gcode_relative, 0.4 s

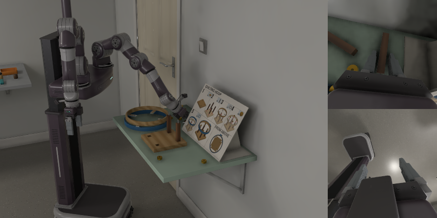R 117 -398 150, 0 0 -100, 0 -100 0, 94. L 621 118 21, 57 42 -71, 59 -80 0, 35. Base. Camera 941 -2072 972, -20 91 -37, 98 21 -1

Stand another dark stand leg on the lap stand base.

T2 G91 G1 X0.8 Y0.1 Z-0.3 A0.0 B0.0 C0.0 S0.0
